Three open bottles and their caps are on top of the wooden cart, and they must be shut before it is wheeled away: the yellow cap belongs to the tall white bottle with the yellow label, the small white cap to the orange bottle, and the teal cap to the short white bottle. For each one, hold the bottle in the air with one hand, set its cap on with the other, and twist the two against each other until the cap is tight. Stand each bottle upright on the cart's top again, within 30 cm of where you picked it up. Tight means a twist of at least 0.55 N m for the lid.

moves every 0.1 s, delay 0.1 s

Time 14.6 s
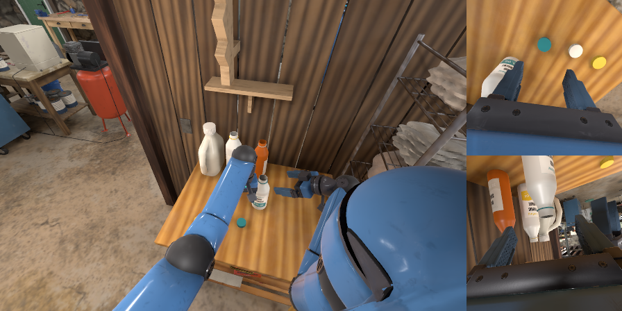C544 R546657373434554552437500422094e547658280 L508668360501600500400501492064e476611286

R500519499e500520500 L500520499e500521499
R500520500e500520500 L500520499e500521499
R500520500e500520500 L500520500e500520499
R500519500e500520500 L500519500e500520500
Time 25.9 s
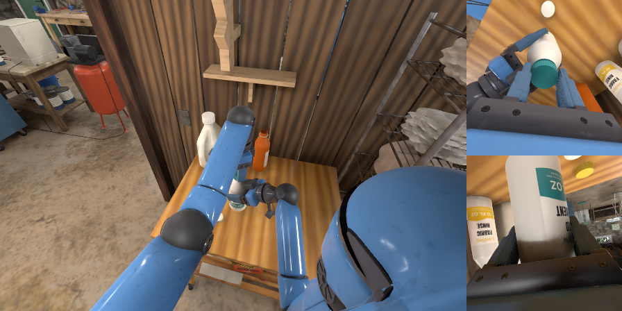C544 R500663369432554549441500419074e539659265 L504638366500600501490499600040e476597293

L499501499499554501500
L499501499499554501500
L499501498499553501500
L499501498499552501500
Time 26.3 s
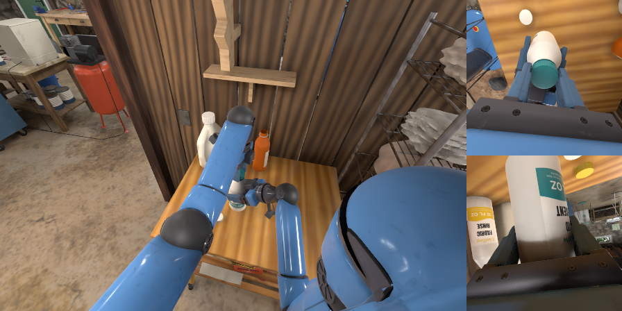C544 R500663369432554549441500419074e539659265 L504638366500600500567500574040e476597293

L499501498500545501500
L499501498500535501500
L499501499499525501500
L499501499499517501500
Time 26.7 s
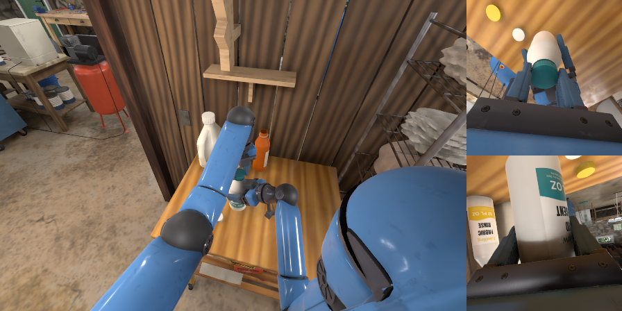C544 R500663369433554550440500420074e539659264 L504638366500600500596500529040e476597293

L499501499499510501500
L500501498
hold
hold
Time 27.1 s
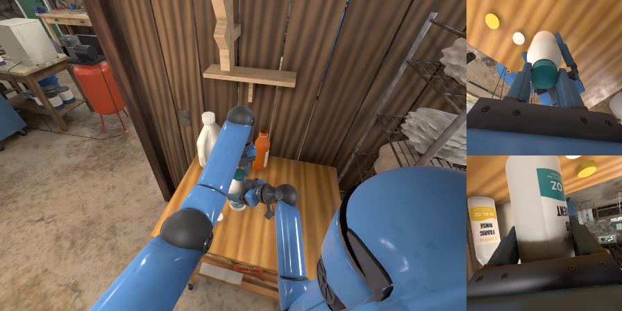C544 R500663369433554551439500421074e539659264 L504638366500600500597500523040e476597293

L500501498500503501524
hold
L499501498499503501500
hold
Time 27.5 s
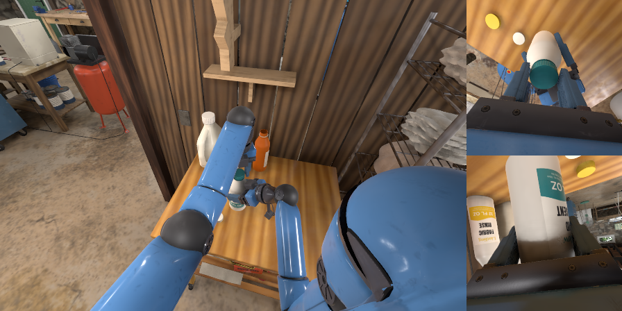C544 R500663369432554549441500419074e539659265 L504638365499600500598501522064e476597293

hold
hold
L500495499500497500500
L500489499500492500500
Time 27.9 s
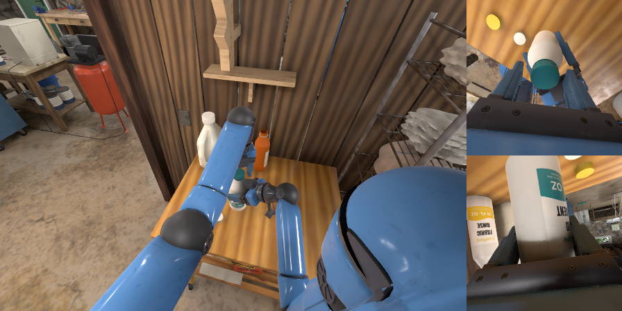C544 R500663369432554549441500419074e539659265 L504638365499600500597501523064e476597293

R500499496500499500500 L500486500501482500500
R500500491500496499500 L499486500501470500500
R500502480500489498500 L497491498500461500500
R500504467499482498500 L494498498500456500500
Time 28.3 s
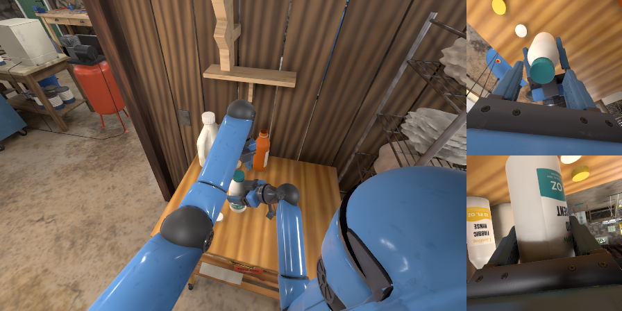C544 R500664364429555543448501414074e539659264 L503632365499600500579500561064e476595293

R500507457499476499500 L493504497500454500500
R501510449499471499500 L492506497500453500500
R501513449499471500500 L492506498500453500500
R501516455500475502500 L492507498500454500500
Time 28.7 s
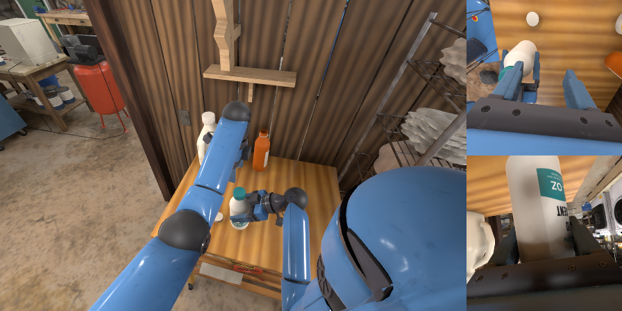C544 R500669344418557512486500401074e538659261 L500635365499600500519500598064e474599293

R502517465500481502500 L492507498501455500500
R501518478500488501500 L493507498501458500500
R501515488500493500500 L494506498500466500500
R501510495 L496504499500477500500
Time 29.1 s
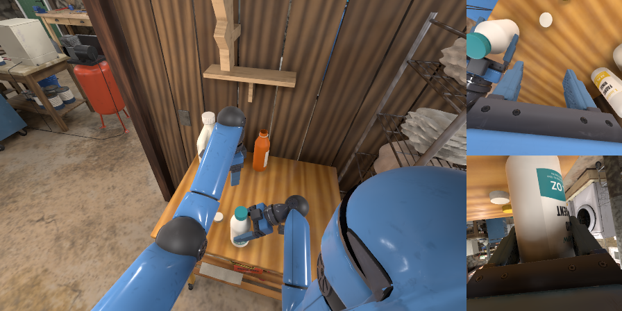C544 R500676333417555495506500400074e538659259 L497638364499600500458499591064e472603292

R500507498499499500521 L498502499500487500500
hold
hold
hold
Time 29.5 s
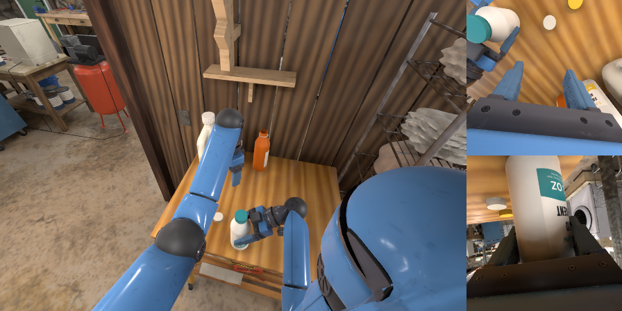C544 R500678333416555493507499400085e537659259 L496639364499600500447499585064e472604291

L500500500500500500500
hold
hold
hold
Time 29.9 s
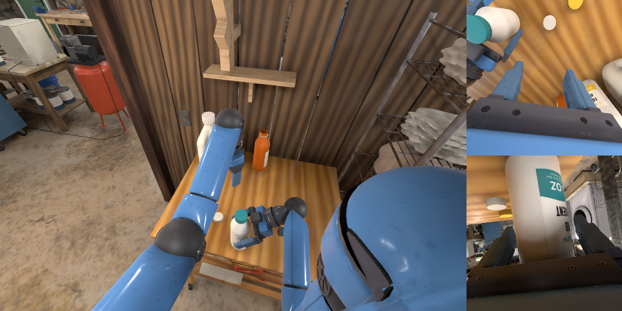C544 R500678333417555493507499400094e538659259 L496639364499600500447499585064e472604292

R509499501501501500500 L498501499500495500500
R519498503502503500500 L496504499500488500500
R531497510504505501500 L493510499500478500500
R539496518506506501500 L490514498500468500500
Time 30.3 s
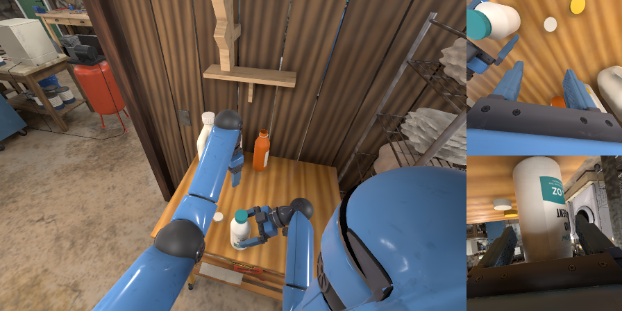C544 R511677336416554501502504400094e537659260 L494642364499600500427499569064e471606291

R538493529503508499500 L487517498500461500500
R531490539499511497500 L484519499500458500500
R514489549495515496500 L481521499500457500500
R498488556492518496500 L479522498500456500500
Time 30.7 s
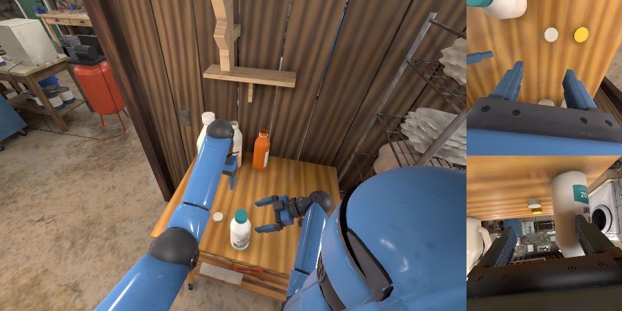C544 R521674352419557513486502401094e541659272 L487649363499600500402499519064e466612289

R489487560494521496500 L475524498500456500500
R485487562498524496500 L471526498501457500500
R485487563501526497500 L467529498501460500500
R486486563503529497500 L463532498500463500500
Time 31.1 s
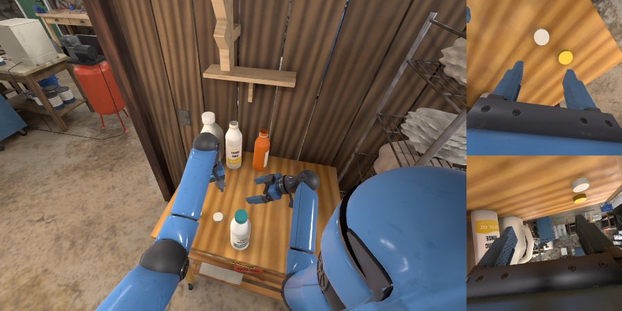C544 R516668379431562536453499412094e542658284 L475662362500600500411500455064e460620286

R486485563504531499500 L465535499500465500500
R486484562505532501500 L470539499500466500500
R486485560505533502500 L479541499500468500500
R487485555505530504500 L487538499500472500500
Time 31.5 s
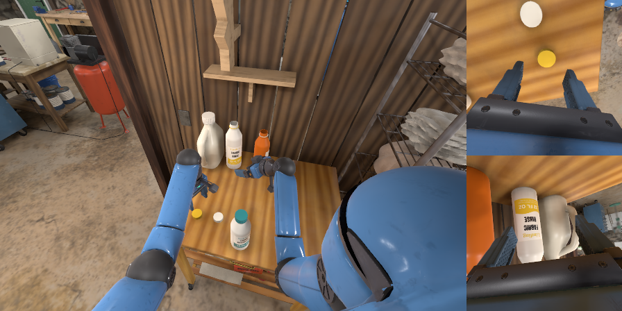C544 R510662407456559567417502444094e538655293 L462679362500600499446499416064e453625283

R490488540505522504500 L494528500501480500500
R494492524503514503500 L499517500501489500500
R497495511502508502500 L500507499500495500500
hold
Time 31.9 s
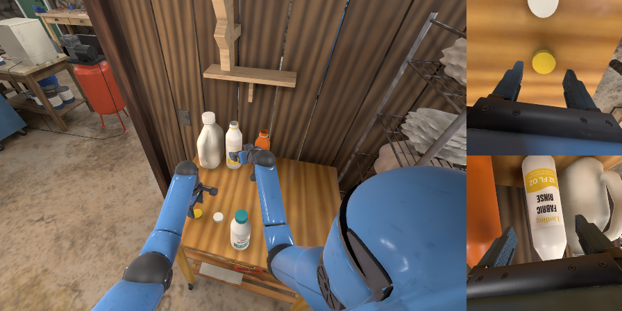C544 R507658420471554579406500466094e534653299 L460688362500600499465499406064e452626283

hold
hold
R496502507 L501504500
R492505517500499500500 L501508501501500500500
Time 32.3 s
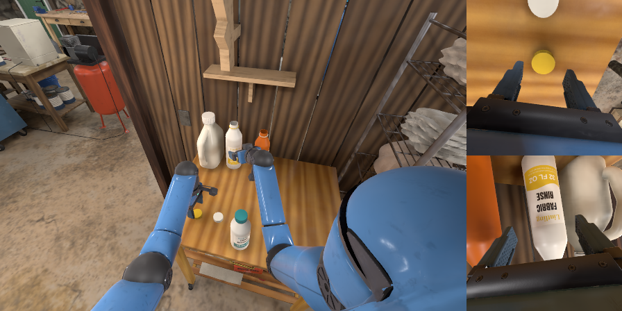C544 R506659422471554579406500466094e534653300 L460689362500600500465500406064e452625283

R487505530 L500514501
R484504539 L500519501
R485502538 L500518501
R488500531 L500514500
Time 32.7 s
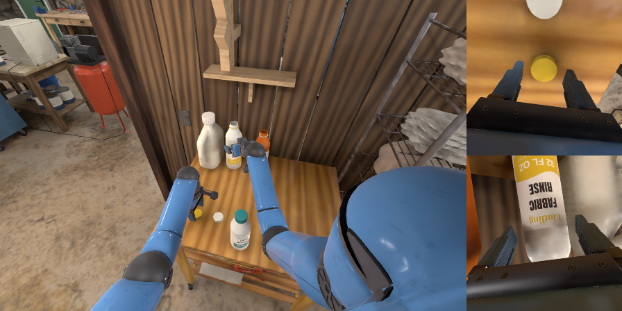C544 R500661438471554579406500465094e531646313 L460697362500600500465500406064e452624283

R492499521 L500509500
R495499512 L501505500
R498499505
L500500499
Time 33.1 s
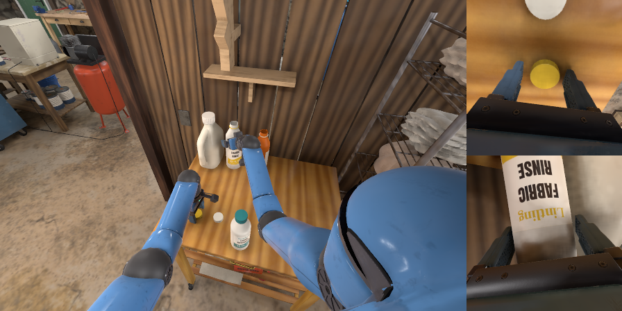C544 R498660443471554579406500465094e529642319 L460699362500600500465500406064e452623284

hold
R500500499499500500460 L500500500500500501460
R500500499499500500460 L500499500500500501460
R500499500500500500460 L500499500500500500460
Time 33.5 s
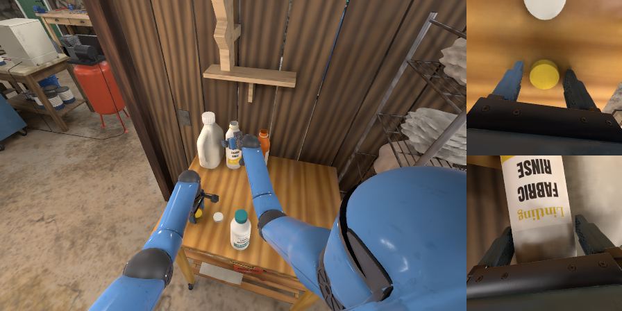C544 R498661443471555578406500465094e529642319 L460699362499600500465500406062e452623284

hold
R500499500500500500460 L500500500500500500460
R500500499500500500490 L500500499500500500460
R500500499500500500490 L500500499500500500490
